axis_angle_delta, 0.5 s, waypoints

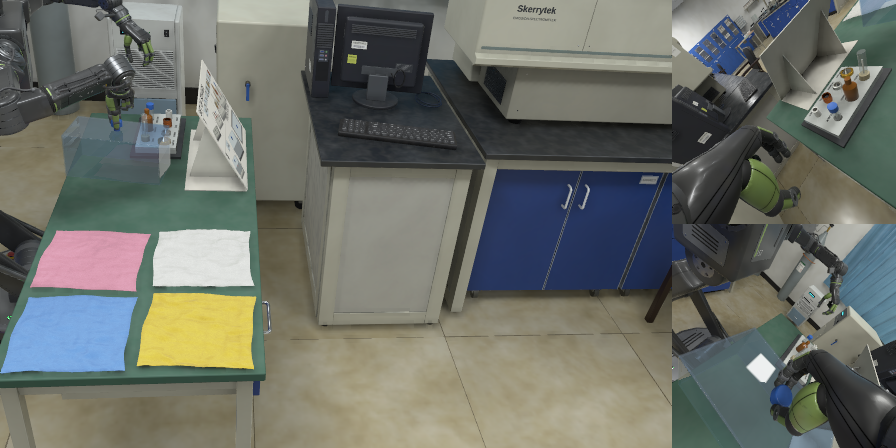R 319 -341 1030, -1 1 -100, 4 100 1, 22, tips 15 27 124, 25 63 125, 6 66 126, -10 43 56, -22 42 51. L 448 256 983, 0 0 -100, -81 59 0, 42, tips 15 -18 124, 24 -75 125, 6 -76 125, -10 -40 66, -21 -40 59. Base. Camera 217 -2219 1918, 33 77 -55, 94 -34 9

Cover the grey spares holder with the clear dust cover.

right position: 0.9 2.3 5.0; rotation: 0.02 0.02 -1.00 9.1; gripper: 0.7; thumb: 0.4 3.5 -1.6; index: -0.4 -1.8 -0.7; middle: -0.1 -1.9 -0.9; ring: 0.0 0.0 0.0; little: 0.0 0.0 0.0
left position: 0.0 0.0 0.0; rotation: -0.38 -0.92 -0.02 0.1; gripper: 4.3; thumb: 0.0 0.0 0.0; index: 0.0 0.0 0.0; ring: 0.0 0.0 0.0; little: 0.0 0.0 -0.1
base: 0.0 0.0 0.0
